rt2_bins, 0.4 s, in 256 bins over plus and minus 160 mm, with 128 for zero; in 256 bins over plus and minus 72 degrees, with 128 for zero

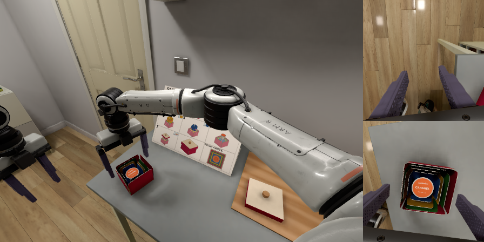R 573 -63 105, 0 0 -100, 23 -97 0, 128. L 594 194 119, 0 0 -100, 61 -79 0, 59. Base. Camera 147 -44 550, 72 -41 -56, -50 -87 0

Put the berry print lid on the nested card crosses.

0 123 125 127 128 128 128 80 128 128 128 128 128 128 138 128 128 128
